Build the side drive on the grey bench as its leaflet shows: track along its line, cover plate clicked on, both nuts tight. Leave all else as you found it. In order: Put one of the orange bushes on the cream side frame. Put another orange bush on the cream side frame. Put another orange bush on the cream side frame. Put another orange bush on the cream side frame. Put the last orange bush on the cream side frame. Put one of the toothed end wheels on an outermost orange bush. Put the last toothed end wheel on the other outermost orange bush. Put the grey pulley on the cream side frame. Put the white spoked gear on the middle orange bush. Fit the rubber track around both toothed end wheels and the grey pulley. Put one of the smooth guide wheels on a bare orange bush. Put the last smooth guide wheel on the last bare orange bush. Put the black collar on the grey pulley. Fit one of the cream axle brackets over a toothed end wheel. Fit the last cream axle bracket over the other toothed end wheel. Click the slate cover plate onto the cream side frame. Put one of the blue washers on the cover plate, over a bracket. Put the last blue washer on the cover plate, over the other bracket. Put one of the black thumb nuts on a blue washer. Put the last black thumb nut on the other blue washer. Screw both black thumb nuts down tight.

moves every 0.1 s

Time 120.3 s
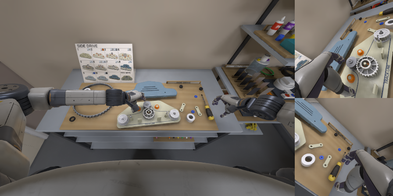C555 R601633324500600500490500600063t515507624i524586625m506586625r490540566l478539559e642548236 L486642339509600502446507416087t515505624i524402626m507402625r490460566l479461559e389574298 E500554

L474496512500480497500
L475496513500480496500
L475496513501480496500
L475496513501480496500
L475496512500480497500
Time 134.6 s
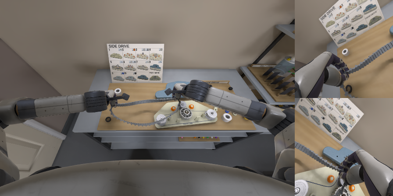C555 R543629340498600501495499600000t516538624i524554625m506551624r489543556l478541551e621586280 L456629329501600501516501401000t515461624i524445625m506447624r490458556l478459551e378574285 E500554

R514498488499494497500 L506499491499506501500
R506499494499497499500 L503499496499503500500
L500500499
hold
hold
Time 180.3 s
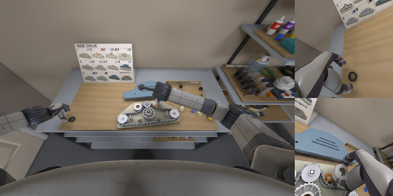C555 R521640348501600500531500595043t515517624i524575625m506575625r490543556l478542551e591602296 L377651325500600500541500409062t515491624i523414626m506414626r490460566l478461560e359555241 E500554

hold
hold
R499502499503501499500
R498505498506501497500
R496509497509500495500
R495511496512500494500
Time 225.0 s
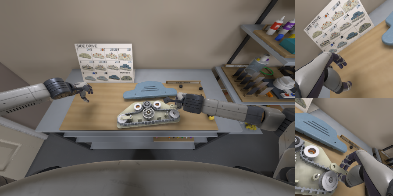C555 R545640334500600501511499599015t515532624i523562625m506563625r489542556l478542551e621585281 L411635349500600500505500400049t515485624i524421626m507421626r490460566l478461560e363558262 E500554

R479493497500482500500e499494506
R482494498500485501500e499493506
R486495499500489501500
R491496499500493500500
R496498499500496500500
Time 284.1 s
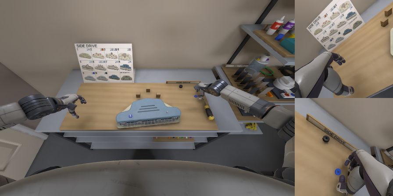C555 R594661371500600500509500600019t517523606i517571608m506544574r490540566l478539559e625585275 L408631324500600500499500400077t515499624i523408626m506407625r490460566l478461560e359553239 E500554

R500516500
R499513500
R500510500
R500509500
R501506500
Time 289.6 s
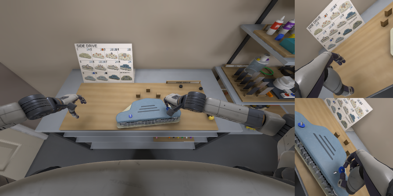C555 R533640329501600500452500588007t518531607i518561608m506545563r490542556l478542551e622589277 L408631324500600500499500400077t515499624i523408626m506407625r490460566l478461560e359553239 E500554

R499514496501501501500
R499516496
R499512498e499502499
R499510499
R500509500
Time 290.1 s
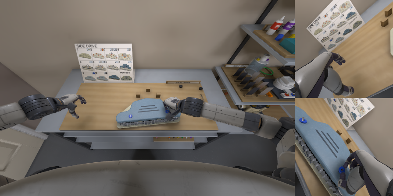C555 R532647328500600501453499588007t518531607i518561608m506545563r490542556l478542551e621591276 L408632324500600500499500400077t515499624i523408626m506407625r490460566l478461560e359553239 E500554

R500510500
R500509500
R500506500
hold
hold
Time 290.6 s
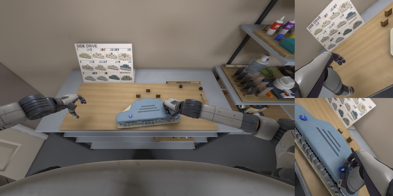C555 R532649328500600501453499588007t518531607i518561608m506545563r490542556l478542551e621592275 L408632324500600500499500400077t515499624i523408626m506407625r490460566l478461560e359553239 E500554

hold
hold
hold
hold
hold
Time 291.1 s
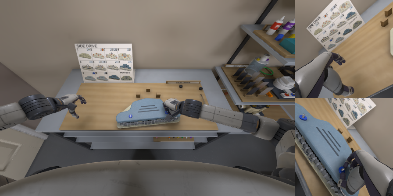C555 R532649328500600501453499588007t518531607i518561608m506545563r490542556l478542551e621592275 L408632324500600500499500400077t515499624i523408626m506407625r490460566l478461560e359553239 E500554

hold
hold
hold
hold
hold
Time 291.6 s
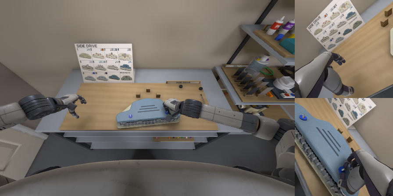C555 R532649328500600501453499588007t518531607i518561608m506545563r490542556l478542551e621592275 L408632324500600500499500400077t515499624i523408626m506407625r490460566l478461560e359553239 E500554

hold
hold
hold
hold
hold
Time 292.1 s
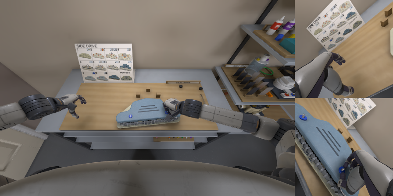C555 R532649328500600501453499588007t518531607i518561608m506545563r490542556l478542551e621592275 L408632324500600500499500400077t515499624i523408626m506407625r490460566l478461560e359553239 E500554

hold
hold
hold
Rt499503498r500501500
hold
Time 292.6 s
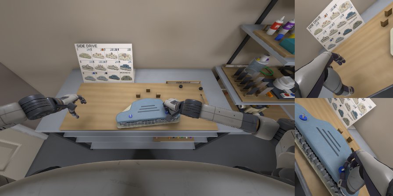C555 R532649328500600501453499588007t517531607i518561608m506545563r490543556l478542551e621592275 L408632324500600500499500400077t515499624i523408626m506407625r490460566l478461560e359553239 E500554

hold
hold
hold
hold
hold
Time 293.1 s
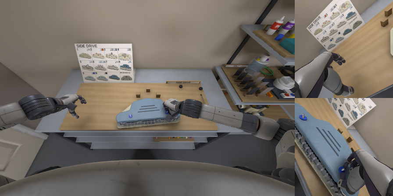C555 R532649328500600501453499588007t517531607i518561608m506545563r490543556l478542551e621592275 L408632324500600500499500400077t515499624i523408626m506407625r490460566l478461560e359553239 E500554

hold
hold
hold
hold
Rt499502499i500497499
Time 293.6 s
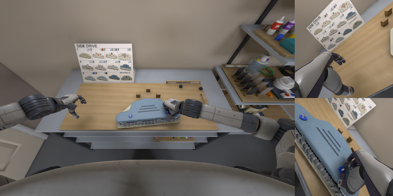C555 R532649328500600501453499588007t517531607i518561608m506545563r490543556l478542551e621592275 L408632324500600500499500400077t515499624i523408626m506407625r490460566l478461560e359553239 E500554

Rt500501500i500499500
Rt500498500i500502500
Rt500495502i500504500
Rt500491501i499510500m500499502r500499502l500499501
Rt500494500m500499506r500497503l501498503
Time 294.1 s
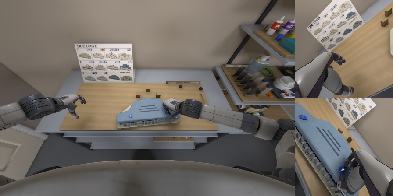C555 R532650328500600501453499588017t517524608i517568608m506544564r490542557l478541552e621592275 L408632324500600500499500400077t515499624i523408626m506407625r490460566l478461560e359553239 E500554

Rt500497498i499505499m500498507r500498506l501498506
Rm500499507r500500505l500500504
Rm500500505r500500503l500500502
Rm500501504r500500502l500500502
R500496500r500500502
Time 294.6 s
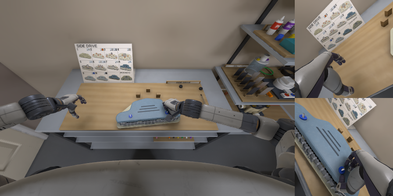C555 R532650328500600501453499588019t517523606i517571607m506543573r490541563l478540557e621592275 L408632324500600500499500400077t515499624i523408626m506407625r490460566l478461560e359553239 E500554

R501487501r500500502
R507481506500502500500r500500502l501500501
R519481517500506500500
R532487526500511500500
R540494532500513500500r500499501l500499501
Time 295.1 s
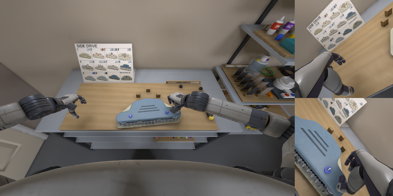C555 R541642335500600501462499592019t517523606i517571607m506543574r490541565l479540559e624587274 L408632324500600500499500400077t515499624i523408626m506407625r490460566l478461560e359553239 E500554

R543498534500514500500
R544500536500514500500
R543500535500514500500
R543500535500514500500e504491501
R543499535500514500500
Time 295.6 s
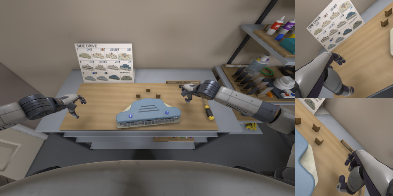C555 R563642353500600500485500599019t517523606i517571607m506544574r490540566l478539560e627582272 L408631324500600500499500400077t515499624i523408626m506407625r490460566l478461560e359553239 E500554

R543500535500514499500
R542500535500514499500
R543500536500514500500
R542500535501514500500
R543500535501514500500
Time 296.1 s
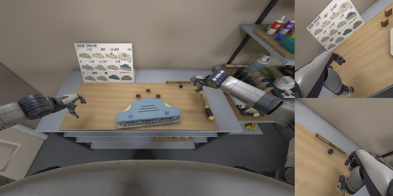C555 R584642370500600500510500600019t517523606i517571607m506544574r490540566l478539560e626581275 L408631324500600500499500400077t515499624i523408626m506407625r490460566l478461560e359553239 E500554

R543500535500514500500
R543500535500514500500e490498517
R541504534500514499500
R536512529500512499500
R527519522500509499500
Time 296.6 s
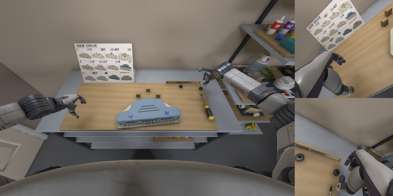C555 R604645386500600499532501595019t517523606i517571607m506544574r490540566l478539560e621582284 L408631324500600500499500400077t515499624i523408626m506407625r490460566l478461560e359553239 E500554

R516520513501505499500
R506517505
hold
hold
hold
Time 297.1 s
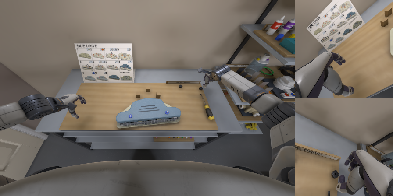C555 R607650389500600500534500594019t517523606i517571607m506544574r490540566l478539560e617585286 L408631324500600500499500400077t515499624i523408626m506407625r490460566l478461560e359553239 E500554

hold
hold
Rt500500501i500500502m500500501
Rt500496508i500507510m499500510
Rt500484516i501520517m498511532
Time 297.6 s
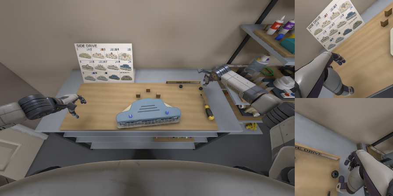C555 R607650389500600500534500594024t517520611i516576615m506543581r490540566l478539560e617585286 L408631324500600500499500400077t515499624i523408626m506407625r490460566l478461560e359553239 E500554

Rt501473516i503529514m499540547
Rt499471508i505525505m500553539
Ri506513500m502546518
Rt498492499i504505499m502529502
Rt498497499m501514499
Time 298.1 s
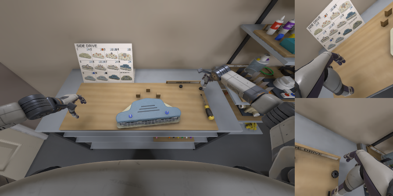C555 R607650389500600500534500594096t516489623i523605625m506602625r490540566l478539560e617585286 L408631324500600500499500400077t515499624i523408626m506407625r490460566l478461560e359553239 E500554

Ri501500500
hold
Rt500508501i501497500m500495500
Rt500517501i500488500m500488500
Rt500517501m500488500
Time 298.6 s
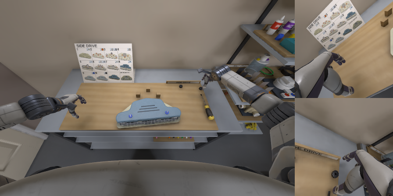C555 R607650389500600500534500594081t515500624i523594627m506598625r490540566l478539560e617585286 L408631324500600500499500400077t515499624i523408626m506407625r490460566l478461560e359553239 E500554

Rt500514500i500493499m500488500
Rt500514500i500491499m500488500
Rt500513500i500488500m500488500
Rt500507500i500488500m500488500
Rt500503500i500490500m500489500
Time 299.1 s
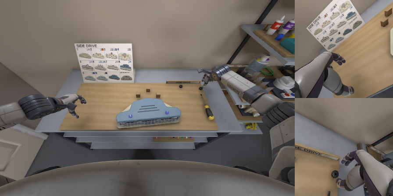C555 R607650389500600500534500594047t515517624i523579625m506580625r490540566l478539560e617585286 L408631324500600500499500400077t515499624i523408626m506407625r490460566l478461560e359553239 E500554

Rt500502500i500495500m500495500
Ri500496500m500496500
Rm500499500
Rt500501500m500498500
Rt500503500i500498500m500498500
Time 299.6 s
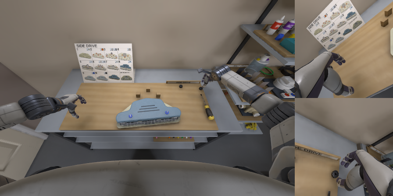C555 R607650389500600500534500594039t515519624i523574625m506574625r490540566l478539560e617585286 L408631324500600500499500400077t515499624i523408626m506407625r490460566l478461560e359553239 E500554

Rt500501500i501500500m500499500
hold
Rt500499500i500501500m500501500
R500501500
R500508500
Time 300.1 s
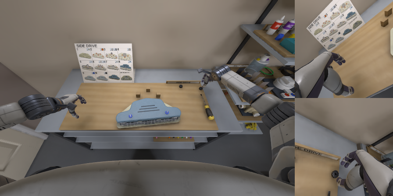C555 R607650389500600500534500594039t515520624i524574625m506574625r490540566l478539560e617585286 L408631324500600500499500400077t515499624i523408626m506407625r490460566l478461560e359553239 E500554

R501517500500501501500
R501523500
R501524500
R500521500
R500518499
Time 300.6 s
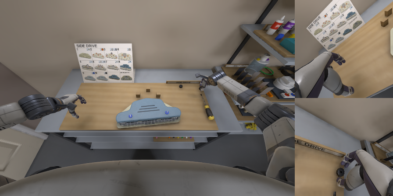C555 R607661388500600500535500594039t515520624i524574625m506574625r490540566l478539560e614589287 L408631324500600500499500400077t515499624i523408626m506407625r490460566l478461560e359553239 E500554

R500510500
hold
R500500500
hold
hold
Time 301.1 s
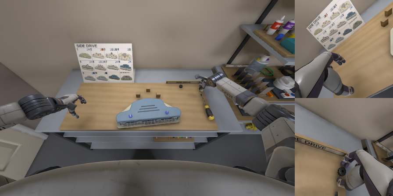C555 R607662389500600500535500594039t515520624i524574625m506574625r490540566l478539560e613590287 L408631324500600500499500400077t515499624i523408626m506407625r490460566l478461560e359553239 E500554

Rt500504500i500495500m500495500
Rt500505500
Ri500495500m500495500
Rt500504500i500495500m500495500
Rt500503500i500495500m500495500
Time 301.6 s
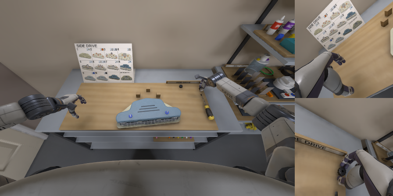C555 R607662388500600500535500594026t515525624i524567626m506567625r490540566l478539560e613590287 L408631324500600500499500400077t515499624i523408626m506407625r490460566l478461560e359553239 E500554

Rt500504500i500495500m500495500
Rt500504500i500494500m500495500
Rt500499500i500499500m500498500
Rt500506499i499497499m500498499r500500499
Rt501514497i499495498m500496498r500500497l501501498
